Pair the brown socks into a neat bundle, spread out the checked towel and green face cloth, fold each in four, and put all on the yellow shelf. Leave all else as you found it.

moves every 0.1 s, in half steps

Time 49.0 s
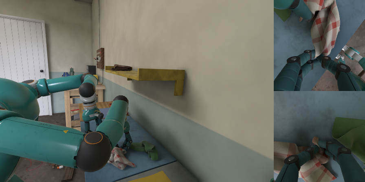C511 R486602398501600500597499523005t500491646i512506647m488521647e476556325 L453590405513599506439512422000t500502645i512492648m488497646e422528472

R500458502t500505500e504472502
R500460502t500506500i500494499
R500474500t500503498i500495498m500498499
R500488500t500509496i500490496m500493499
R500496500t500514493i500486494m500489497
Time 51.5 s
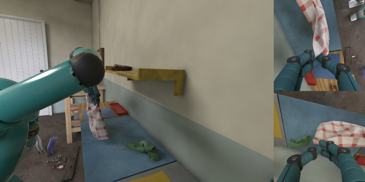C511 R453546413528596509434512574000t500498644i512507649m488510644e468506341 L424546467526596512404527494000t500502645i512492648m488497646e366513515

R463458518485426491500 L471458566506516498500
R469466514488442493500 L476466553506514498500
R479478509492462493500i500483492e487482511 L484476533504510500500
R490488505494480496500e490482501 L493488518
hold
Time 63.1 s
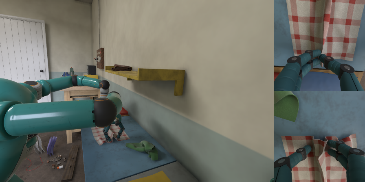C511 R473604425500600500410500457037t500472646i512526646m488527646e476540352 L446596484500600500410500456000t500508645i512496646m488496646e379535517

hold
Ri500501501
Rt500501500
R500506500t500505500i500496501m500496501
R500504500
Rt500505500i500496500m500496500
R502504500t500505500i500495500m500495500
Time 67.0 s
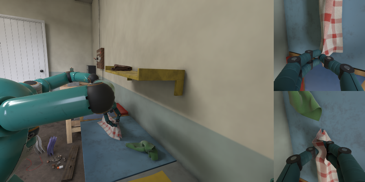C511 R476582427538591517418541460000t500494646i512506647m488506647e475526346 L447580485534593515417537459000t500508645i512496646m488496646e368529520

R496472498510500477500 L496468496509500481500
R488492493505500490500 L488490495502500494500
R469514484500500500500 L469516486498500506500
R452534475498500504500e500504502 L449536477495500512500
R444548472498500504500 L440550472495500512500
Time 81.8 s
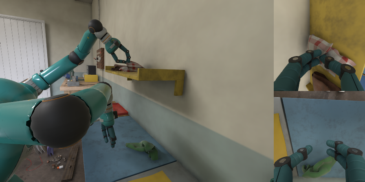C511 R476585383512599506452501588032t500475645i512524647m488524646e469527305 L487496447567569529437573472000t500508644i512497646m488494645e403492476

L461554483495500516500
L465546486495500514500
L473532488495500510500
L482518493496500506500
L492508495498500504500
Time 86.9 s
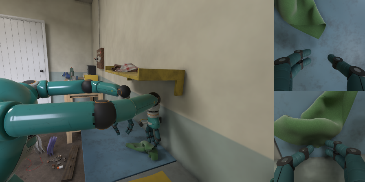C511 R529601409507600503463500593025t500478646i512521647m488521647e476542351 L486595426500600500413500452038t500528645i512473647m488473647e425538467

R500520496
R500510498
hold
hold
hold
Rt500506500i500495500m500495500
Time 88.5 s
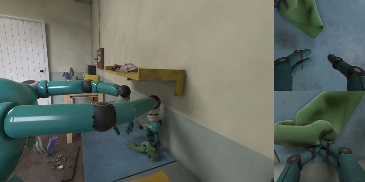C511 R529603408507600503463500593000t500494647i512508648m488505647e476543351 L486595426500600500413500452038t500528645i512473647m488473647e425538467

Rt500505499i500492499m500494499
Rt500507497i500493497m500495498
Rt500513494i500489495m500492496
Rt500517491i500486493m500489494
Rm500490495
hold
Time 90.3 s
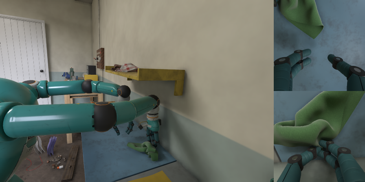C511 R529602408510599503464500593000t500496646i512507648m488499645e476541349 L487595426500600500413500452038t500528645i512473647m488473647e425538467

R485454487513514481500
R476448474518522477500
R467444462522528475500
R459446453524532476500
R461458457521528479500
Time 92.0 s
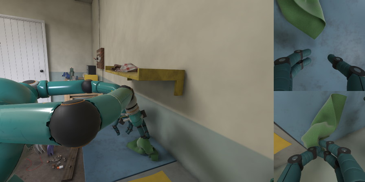C511 R515583392541590517501481598000t500497646i512507648m488499645e472531310 L487595426500600500413500452038t500528645i512473647m488473647e425538467

R433496419506544530500e474482442
R437508424504550536500e477484454
R446522436499550538500e484494469
R463528455498540532500
R478522472499528522500
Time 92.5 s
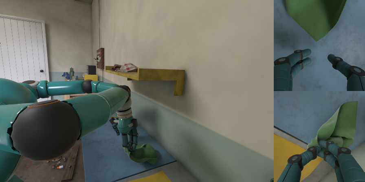C511 R499587375518598507545485588000t500497646i512507648m488499645e467529299 L486595426500600500413500452038t500528645i512473647m488473647e425538467

R489512485499514512500
hold
R500500500498500502500
hold
R500500500500500500500
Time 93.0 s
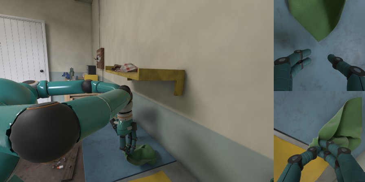C511 R498588373513599505551489585000t500497646i512507648m488499645e467529299 L486595426500600500413500451038t500528645i512473647m488473647e425538467

R500500500
hold
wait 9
R502494500502500498500
R504486498502500494500
R504478496505500490500
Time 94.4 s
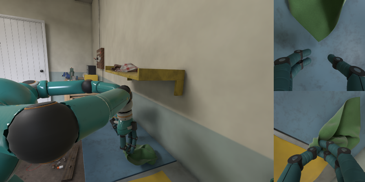C511 R498587373515599506551487585000t500497646i512507648m488499645e466529298 L486595426500600500413500452038t500528645i512473647m488473647e425538467

R506472496505500488500
R506476496505500490500
R504484496502500494500
R502492498
hold
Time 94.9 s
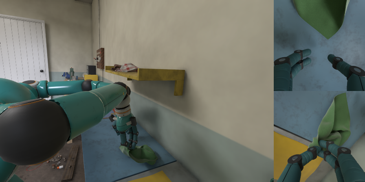C511 R499582372522597509550481585000t500497646i512507648m488499645e464527296 L486595426500600500413500452038t500528645i512473647m488473647e425538467

hold
hold
L497502478500494500500
L495506450500488500500
L495514423500482500500
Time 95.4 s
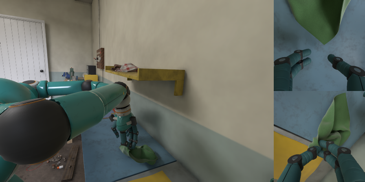C511 R499582372522597509550481585000t500497646i512507648m488499645e465527296 L486596419500600500416500446038t500528645i512473647m488473647e426538464

L496522412500480500500
L499532432500484500500
L501538460500492500500
L503532486
L502520496
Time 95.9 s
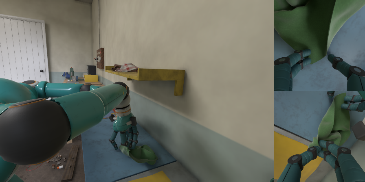C511 R499582372521597509550481585000t500497646i512507648m488499645e465527296 L486604406500600500421500439038t500528645i512473647m488473647e428543453

hold
L498504500
hold
hold
L498504500502500498500t500495500i500505500m500504500
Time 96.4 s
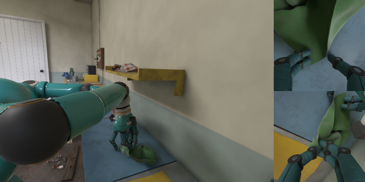C511 R499582372521597509550481585000t500497646i512507648m488499645e465527296 L486604406501600500421501439038t500528645i512473647m488473646e428543453

L498506500504500494500
Lt500495500i500505500m500505500
Lt500495500i500505500m500504500
Lt500495500i500505500m500504500
Lt500495500i500505500m500504500
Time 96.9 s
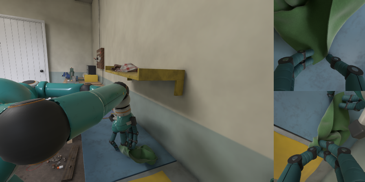C511 R499582372522597509550481585000t500497646i512507648m488499645e465527296 L486604406503600502421503439026t500523646i512481647m488479646e428543454

Lt500495500i500505500m500504500
L502506502502500498500t500495500i500505500m500504500
Lt500495500i500505500m500504500
Lt500494500i500505500m500504500
Lt500494500i500505500m500504500
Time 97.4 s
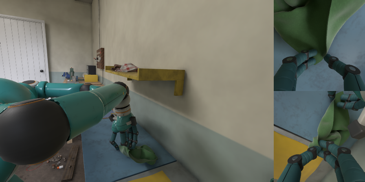C511 R499582372522597509550481585000t500497646i512507648m488499645e465527296 L485604405503600502421504439015t500518646i512487647m488485646e428542454

Lt500494500i500505500m500504500
Lt500494500i500505500m500505500
Lt500494500i500505500m500505500
Lt500494500i500505500m500505500
L502506504t500494500i500505500m500505500
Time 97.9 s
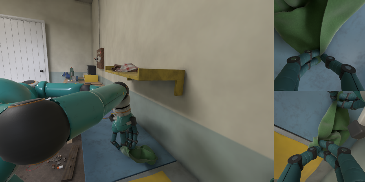C511 R499582372522597509550481585000t500497646i512507648m488499645e465527296 L486604405503600502421504439001t500511646i512494647m488491647e428542454

L500496506500502498500t500494500i500505500m500505500
L497484510502506498500t500494500i500505500m500505500
L495464510502510498500t500493499m500505500
L491452509500512496500t500493499m500506500
L491454509500512496500t500493497i500506497m500504498
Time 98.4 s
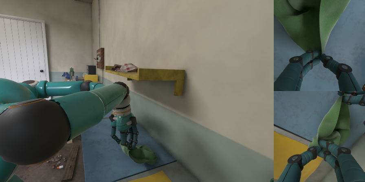C511 R499582372522597509550481585000t500497646i512507648m488499645e465527296 L484596408506600503417506445000t500507648i512495649m488494648e428539457

L493470508500508498500t500488494i500511495m500508496
L498484504500504500500t500483491i500514493m500512494
Lt500482491i500515493m500513494
L500500498
hold
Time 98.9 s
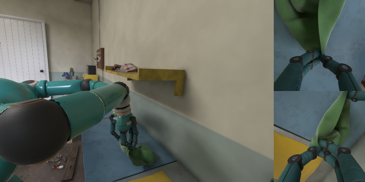C511 R499582372521597509550481585000t500497646i512507648m488499645e465527296 L484594408506600503415507447000t500506647i512497648m488495647e427536459

hold
Li500513494
hold
hold
hold
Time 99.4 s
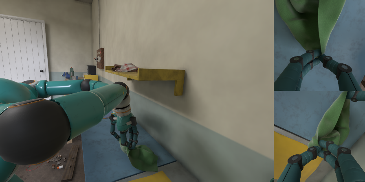C511 R499582372521597509550481585000t500497646i512507648m488499645e465527296 L484594408506600503415507447000t500506647i512497648m488495647e427536459

hold
hold
R486488503500498498500 L487484507502504496500
R471474508 L473464514505508492500
R453456515500494498500 L456436525509512487500
R439444518498492498500 L442418532511518485500
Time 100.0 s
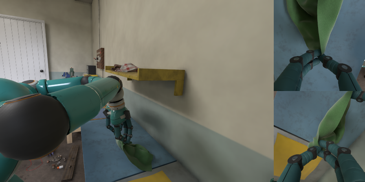C511 R492575374523597510546480586000t500497646i512507648m488499645e464525296 L477584412514599507413516454000t500506647i512497648m488495647e425531466

R433438519498490498500 L433412536511518485500
R429436519498490498500e499468516 L428412533511516485500
R427436517498492496500e499466518 L422412527509512489500
R427438517500492496500e499468518 L416416520506508494500
R429440515500492496500e499468520 L415420518504506498500
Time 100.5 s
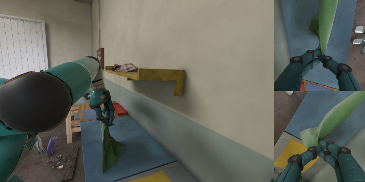C511 R473558379526596511538479590000t500497646i512507648m488499645e464517299 L456560419526596512410529467000t500506647i512497648m488495647e414516480

R433442514500494496500t500514493 L419424515504506498500
R445454510500496496500 L435438512502504498500
R463468508 L455458509502502500500
R482484503500498500500 L478480505
R496496500 L494494502
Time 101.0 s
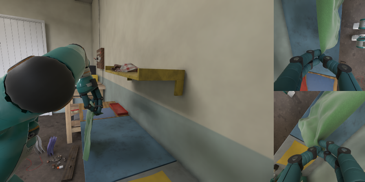C511 R462549381528595513535478591000t500497646i512507648m488499645e463511304 L444549422528595513410531470000t500506647i512497648m488495647e407507485

L500500500500500500500
hold
hold
hold
hold
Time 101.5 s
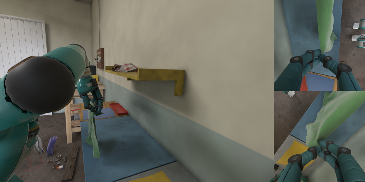C511 R462549381528595512535478591000t500497646i512507648m488499645e463511304 L444549422528595512410531469000t500506647i512497648m488495647e407507485

hold
hold
hold
R494508494 L494508496500502500500
R495520488 L492520493502504500500e502500498
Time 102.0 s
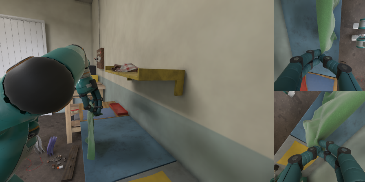C511 R461550380528595512535478591000t500497646i512507648m488499645e463511303 L443550421528595512410531470000t500506647i512497648m488495647e408507485

R512540495 L510540501502506500500
R536558508 L535556512502506502500
R557572522 L555572524
R568576529 L566574531500504500500
R572574531498500500500 L572572533500504500500
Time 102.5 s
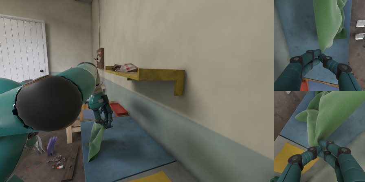C511 R474567384527595512535478591000t500497646i512507648m488499645e466519304 L455566426528595512408530475000t500506647i512497648m488495647e411517487

R574572533498500502500 L576572535500504502500
R576570535498500504500 L578572535500502504500
R578568533498500504500e520530533 L578568535500502504500
R578568533498498504500 L578566535498502504500
R578568533498498504500 L578568537498502506500
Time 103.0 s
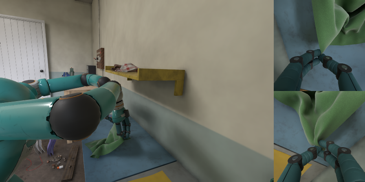C511 R494585393523597510536482592000t500497646i512507648m488499645e472528313 L475585435523597511406525476000t500506647i512497648m488495647e415529486

R580570535497500508500 L580568537495502508500
R580566535495500510500 L578566537495502510500
R574558531495500510500 L572558535495500510500
R566548529495500510500 L566548531495500510500
R558536526495500508500 L558534526495500508500
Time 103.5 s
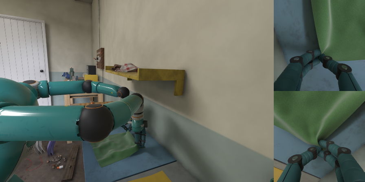C511 R513600402513599506537490592000t500497646i512507648m488499645e477538328 L494600443513599506404514476000t500506647i512497648m488495647e421540477

R551524521496500506500e504514556 L551526523498500506500
R539514517498500504500e501508542 L539518519498500506500
R525508512500500504500e500504530 L525510514t500484492
R514506505
L504502504
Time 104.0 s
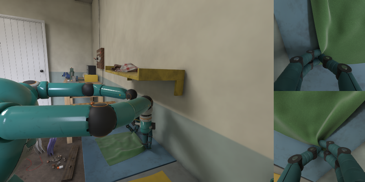C511 R520603405509600504538493592000t500497646i512507648m488499645e477541339 L501603446509599504403510476000t500506647i512497648m488496647e425543467

hold
hold
L500500500
R500498498t500509495i500490495m500498499 L500498500t500490494i500509495m500501499
R500496498t500492499i500506498m500514501 Lt500507499i500492499m500486502
R500494500t500478500i500521499m500529502 L500496500t500522499i500476499m500471502
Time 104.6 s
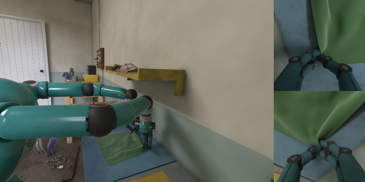C511 R520603405509599504538493592000t500495645i512509647m488503645e477541338 L501603446510599504404510476000t500507645i512494647m488498645e425543467

R500492500t500473501i500525499m500526502 L500492500t500527500i500478499m500473502
R498484500t500474500i500522499m500525501 L498482500t500525500i500475499m500475501
R494476500500504500500t500485500i500512500m500513500 L494474498500500502500t500513500i500486500
R480472495500520502500i500505500 L480472493498496504500
R463476489500536504500t500498500i500501500 L463476487498492504500
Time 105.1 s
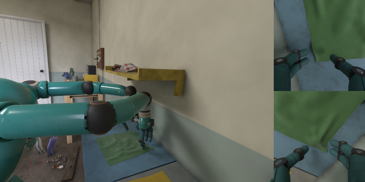C511 R517597404509600503547493588049t500466646i512533647m488532647e477538337 L498597445508600504404509474049t500534646i512467647m488468647e425541469

R445486482499550508500 L445486484496488506500
R433494479499560510500 L433494481495486508500
R429500477499566510500e498492468 L429500481495486510500
R433502477499564510500e496486468 L431500481495486510500
R447500482499550508500e496492472 L445500484495488508500
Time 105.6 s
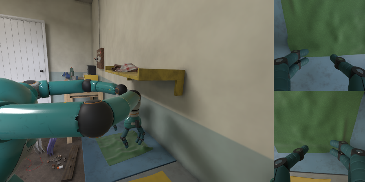C511 R500596398502600500586499551050t500466645i512533646m488532647e476535328 L481596441502600501408502462050t500534646i512467647m488467647e419539481

R465500488500534506500e497498480 L465500490498492506500
R482502493500518504500 L482502493e496492506
R494502498500506502500 L494500498e498492502
hold
hold
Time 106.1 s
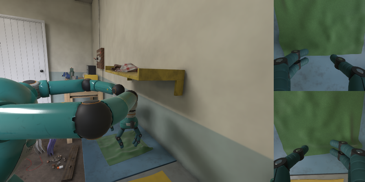C511 R496596397500600500592500540050t500466645i512533646m488532647e476535326 L477596439500600500409500460050t500534646i512467647m488467647e418538484

R513516491500494500500t500504500i500496500m500496500 L499518490500494500500t500495500i500505500m500504500
R521532481500488500500t500505500i500495500m500495500 L495534482500488500500m500505500
R519538483500488500500t500505500m500495500 L495542484500488500500t500495500i500505500m500505500
R511532491500490500500t500505500i500495500m500495500 L499534490500490500500t500494500i500506500m500505500
R504522496t500505500i500495500m500495500 L498524494t500494500i500506500m500505500
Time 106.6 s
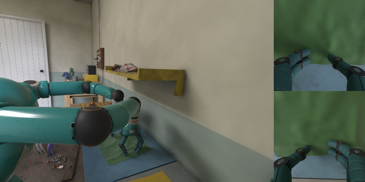C511 R500604394500600500588501548038t500472646i512527647m488527647e476538324 L476604436499600500412500452037t500527646i512473647m488473647e418542482

R502510498t500505500i500495500m500495500 L500512498t500494500i500506500m500505500
R500506500t500505500i500495500m500495500 Lt500494500i500505500m500505500
Rt500505500i500495500m500495500 Lt500494500i500505500m500505500
Rt500505500i500495500m500495500 Lt500494500i500505500m500505500
Rt500505500i500495500m500495500 Lt500494500i500505500m500504500
